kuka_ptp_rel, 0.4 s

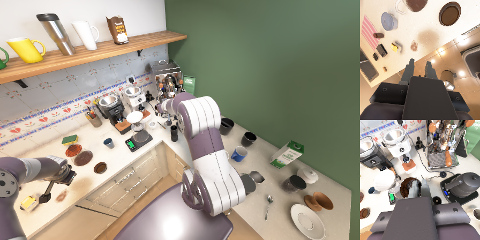R joints 21 -19 58 91 121 5 -125, 522 -341 356, 77 -20 -60, -25 -97 1, 11. L joints -1 17 32 96 -52 24 1, 510 254 217, 32 32 -89, -64 -62 -45, 30. Torso joints 865. Base. Head -40 46. Camera 7 -51 842, 53 -45 -72, -64 -77 0

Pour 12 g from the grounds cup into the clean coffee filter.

R: PTP_REL {A1 0.03, A2 -0.35, A3 0.08, A4 0.24, A5 0.01, A6 0.04, A7 -0.03}
R: GRIP(0.0)
L: PTP_REL {A1 0.04, A2 -0.29, A3 0.14, A4 0.21, A5 -0.18, A6 -0.10, A7 0.16}
SET_base({forward 59.0, left 11.9, turn_left -0.42})
